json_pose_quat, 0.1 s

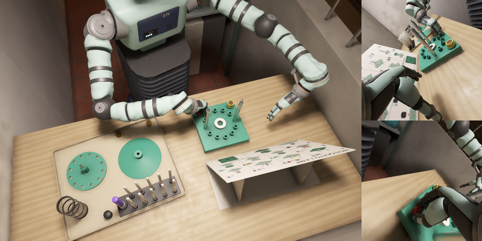R 470 0 47, 0 0 -100, -1 100 0, 10, tips 12 27 104, 19 51 104, 7 48 105. L 648 271 100, 0 0 -100, -14 99 0, 81, tips 13 10 103, 18 -89 104, 3 -90 105. Base. Camera 905 -325 1000, -41 22 -89, 49 87 -1
{"right": {"position": [0.470, 0.000, 0.047], "rotation": [0.001, 0.005, -1.000, -0.002], "gripper": 0.010, "thumb": [0.012, 0.027, 0.104], "index": [0.019, 0.051, 0.104], "middle": [0.007, 0.048, 0.105]}, "left": {"position": [0.648, 0.271, 0.100], "rotation": [0.002, 0.068, -0.998, 0.000], "gripper": 0.081, "thumb": [0.013, 0.010, 0.103], "index": [0.018, -0.089, 0.104], "middle": [0.003, -0.090, 0.105]}, "base": [0.000, 0.000, 0.000]}

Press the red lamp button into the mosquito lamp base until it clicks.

{"right": {"position": [0.468, 0.000, 0.038], "rotation": [0.002, 0.005, -1.000, 0.001], "gripper": 0.000, "thumb": [0.018, 0.062, 0.084], "index": [0.017, 0.034, 0.097], "middle": [0.004, 0.032, 0.096]}}
